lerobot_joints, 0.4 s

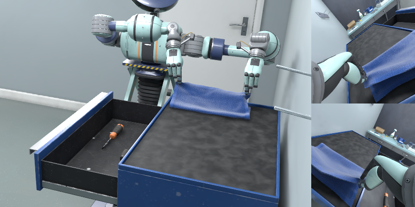R joints 111 -10 -87 88 -108 82 -82, 445 246 252, -3 20 -98, 99 13 0, 0, tips 16 37 123, 16 54 125, 7 45 63, -10 43 55. L joints 111 95 -86 107 88 -77 11, 447 527 251, 2 1 -100, -100 1 -2, 0, tips 15 -41 123, 17 -53 125, 7 -44 64, -10 -42 57. Torso joints 322. Camera 1979 574 779, -89 -25 -38, -29 96 6
{"right_j1.pos": 110.6, "right_j2.pos": -10.3, "right_j3.pos": -86.7, "right_j4.pos": 87.7, "right_j5.pos": -108.2, "right_j6.pos": 81.7, "right_j7.pos": -82.3, "right_grip.pos": 0, "right_thumb_x.pos": 15.6, "right_thumb_y.pos": 37.5, "right_thumb_z.pos": 123.5, "right_index_x.pos": 16.4, "right_index_y.pos": 54.4, "right_index_z.pos": 124.5, "right_middle_x.pos": 6.6, "right_middle_y.pos": 44.9, "right_middle_z.pos": 63.0, "right_ring_x.pos": -10.5, "right_ring_y.pos": 43.1, "right_ring_z.pos": 55.4, "left_j1.pos": 111.1, "left_j2.pos": 95.3, "left_j3.pos": -85.8, "left_j4.pos": 106.7, "left_j5.pos": 87.7, "left_j6.pos": -76.8, "left_j7.pos": 11.2, "left_grip.pos": 0, "left_thumb_x.pos": 15.3, "left_thumb_y.pos": -41.1, "left_thumb_z.pos": 123.4, "left_index_x.pos": 16.9, "left_index_y.pos": -52.8, "left_index_z.pos": 124.6, "left_middle_x.pos": 6.6, "left_middle_y.pos": -43.9, "left_middle_z.pos": 64.3, "left_ring_x.pos": -10.0, "left_ring_y.pos": -42.2, "left_ring_z.pos": 57.1, "t1.pos": 322.3}

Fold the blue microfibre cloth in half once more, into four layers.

{"right_j1.pos": 112.2, "right_j2.pos": -10.2, "right_j3.pos": -87.8, "right_j4.pos": 89.4, "right_j5.pos": -107.3, "right_j6.pos": 80.8, "right_j7.pos": -80.3, "right_grip.pos": 0, "right_thumb_x.pos": 15.7, "right_thumb_y.pos": 44.7, "right_thumb_z.pos": 121.3, "right_index_x.pos": 18.0, "right_index_y.pos": 46.8, "right_index_z.pos": 121.6, "right_middle_x.pos": 6.6, "right_middle_y.pos": 44.9, "right_middle_z.pos": 63.0, "right_ring_x.pos": -10.4, "right_ring_y.pos": 42.5, "right_ring_z.pos": 55.9, "left_j1.pos": 111.0, "left_j2.pos": 96.5, "left_j3.pos": -85.4, "left_j4.pos": 107.9, "left_j5.pos": 87.8, "left_j6.pos": -77.1, "left_j7.pos": 11.1, "left_grip.pos": 0, "left_thumb_x.pos": 15.6, "left_thumb_y.pos": -44.6, "left_thumb_z.pos": 122.8, "left_index_x.pos": 17.3, "left_index_y.pos": -48.8, "left_index_z.pos": 123.8, "left_middle_x.pos": 6.6, "left_middle_y.pos": -44.3, "left_middle_z.pos": 68.4, "left_ring_x.pos": -10.1, "left_ring_y.pos": -41.7, "left_ring_z.pos": 61.0, "t1.pos": 322.0}
